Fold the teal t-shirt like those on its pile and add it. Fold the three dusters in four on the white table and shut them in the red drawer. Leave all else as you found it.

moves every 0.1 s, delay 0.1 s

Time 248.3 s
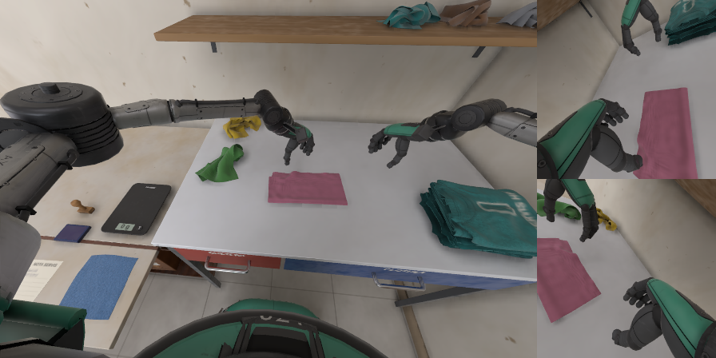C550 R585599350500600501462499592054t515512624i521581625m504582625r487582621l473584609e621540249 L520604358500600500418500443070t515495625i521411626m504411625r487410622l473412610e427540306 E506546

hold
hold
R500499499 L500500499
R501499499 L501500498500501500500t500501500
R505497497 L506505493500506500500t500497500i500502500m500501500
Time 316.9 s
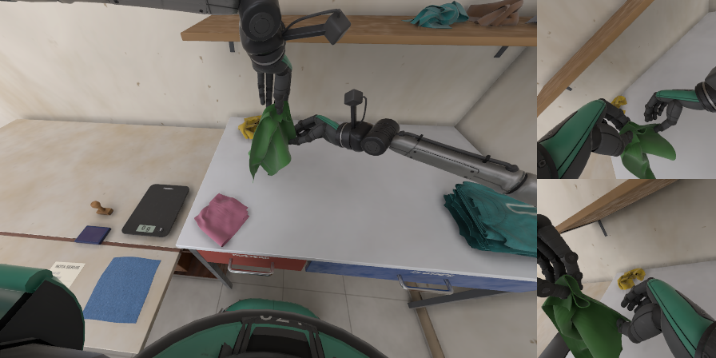C550 R516585355416553508509500600021t515530624i521565625m504568625r488567621l473569609e611554264 L504559350500600501477501403000t516454621i522440626m505441625r487448621l473446609e418503294 E506546

Rt500501500i500497499r500499500l500498500
Rt500502500r500499500l500499500
Rt501507498i500496499m500498499
Rt500499500i500501500m500500501
Rt500505499i500498500m500498500
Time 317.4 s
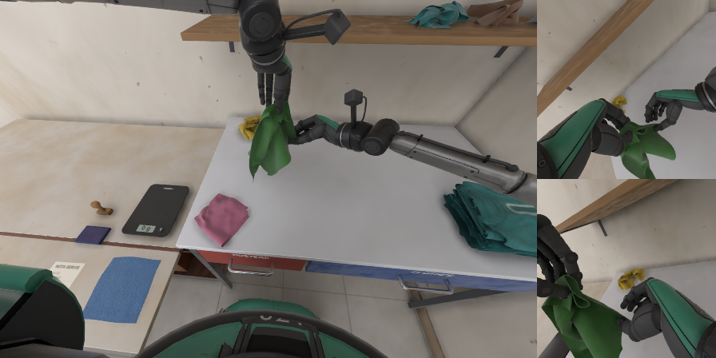C550 R516585355416553508509500600013t516534623i521561624m504565625r488564621l473565609e611554264 L504559350500600501477501403000t516454621i522440626m505441625r487448621l473446609e418503294 E506546

Rt499496501i500502501
Ri500502501m500499500r500496500l500496500
Rt500503499i500498499m500498499r500495500l500495500
R500500501t500500501i500498500m500498500r500499500l500498500
Rt500502500m500499500r500498500l500498500
Rt501509498i500495499m500498500r500501500l500501500
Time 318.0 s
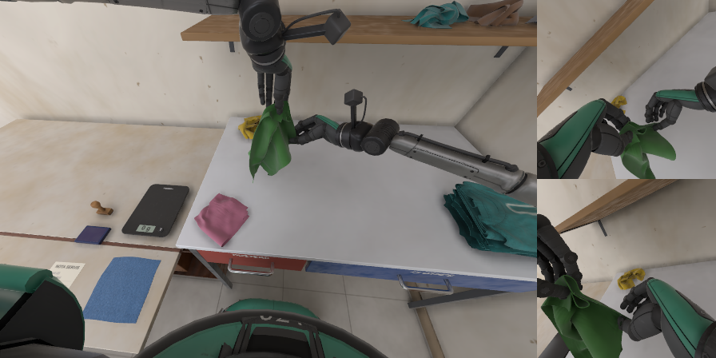C550 R516585356416553508509500600012t515534624i521561625m504562625r488560621l473562609e611554264 L504559350500600501477501403000t516454621i522440626m505441625r487448621l473446609e418503294 E506546

Rt500499500i500501500m500500501
R500499499t500505498i500497499m500498499r500497500l500498500
Rt499496502i500501501m500499500r500498500l500498500
Rt500498501i500501501r500497500l500497500
R500500500t501508498i500496499m500497500r500498500
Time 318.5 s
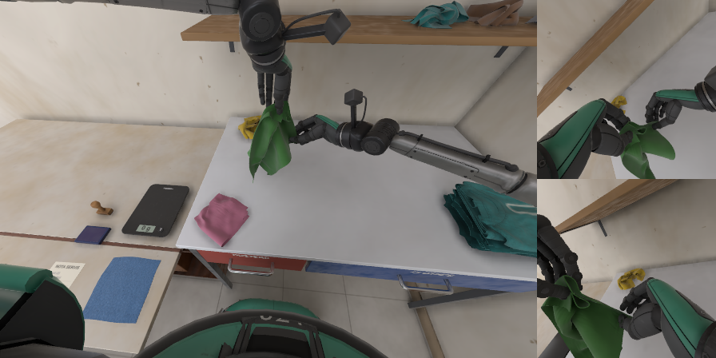C550 R516585355416553508509500600008t515537623i521559625m504561625r488558621l473560610e611554264 L504559350500600501477501403000t516454621i522440626m505441625r487448621l473446609e418503294 E506546

Rt500500501i500499500m500499500r499500500l500500499
Rt500502500i500498500r500498500l500498500
Rt501508497i499495498m500498499r500497500l500497500
Rt500501500i499500500m500500501r500499500l500499500
Rt500506498i500498499m500498500r500498500l500498500
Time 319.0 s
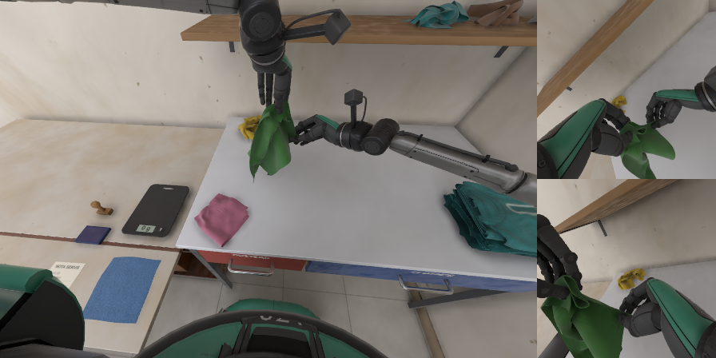C550 R516585355416553508509500600000t516542622i521555624m504559624r488555622l473557609e611554264 L504559350500600501477501403000t516454621i522440626m505441625r487448621l473446609e418503294 E506546

Rt502515494i500492497m500496498
Rt503525487i500486494m500493496
hold
Rt503522489
hold
hold
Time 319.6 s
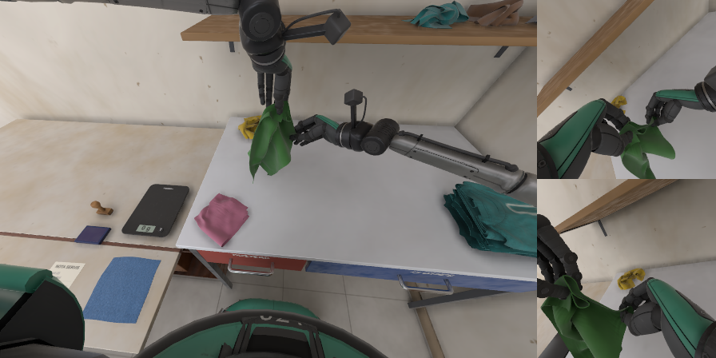C550 R516585355416553508509500600000t516546621i522556624m504555623r487554622l472556609e611554264 L504559350500600501477501403000t516454621i522440626m505441625r487448621l473446609e418503294 E506546

Rr500499500l500499500
Rm501495498
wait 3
R507494498500499497500m500495498 L500499500499500497500
R514488496500499495500 L500499500498500494500
R518483496500498494500 L499500500498500493500
R518483495499498494500t502521489 L499500499498500493500
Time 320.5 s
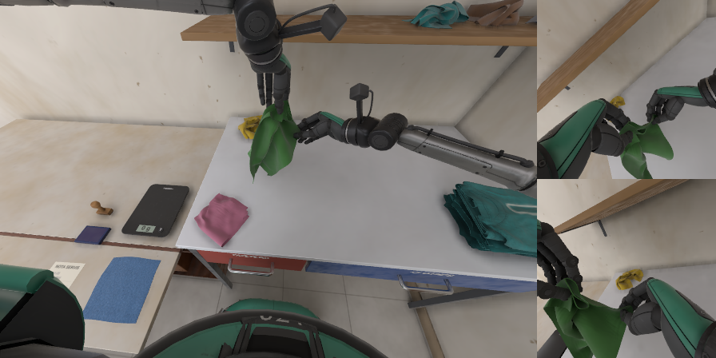C550 R519582355418557507509499600000t517547621i522556624m504555623r488553622l472555609e612552263 L504559350505600499477500403000t516454621i522440626m505441625r487448621l473446609e417504294 E506546

R517482495499498494500i498485494 L500500500498500493500
R517482495499498494500 L501499500498500492500
R516482495500498494500 L501499500499500492500
R516480495500498493500i497485494 L502500499499500492500
R516478494500499491500r500499500 L503501499498500492500
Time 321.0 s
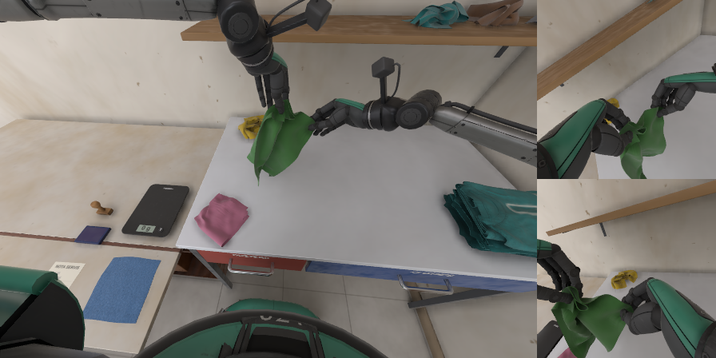C550 R528574352424565504505500600000t517547621i523556625m504554623r488553622l472555609e616546259 L505558350518598496477501403000t516454621i522440626m505441625r487448621l473446609e412508294 E506546

R516475494499499490500 L506501499498500492500
R517473493499499489500i498484494l500499500 L510500498498500491500e499504501
R517471493500499488500 L514501497498500491500e501503502
R517470492500499488500 L517502497497500491500e502504503
R516469493500499488500 L518502496498500491500
